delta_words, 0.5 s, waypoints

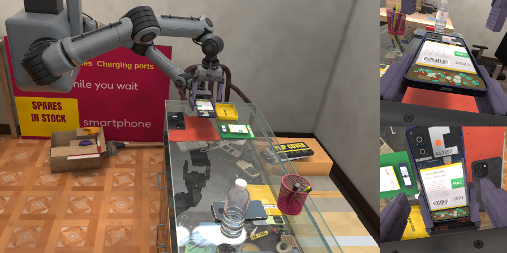R 122 589 1285, 0 100 0, -99 0 -11, 94. L 118 657 1317, 11 0 -99, -99 0 -11, 79. Base. Camera 1723, 5 50 87, 100 -9 0

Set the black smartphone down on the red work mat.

R down 45 tipaway 0 L away 1 tipaway 0 close 10 B500500500
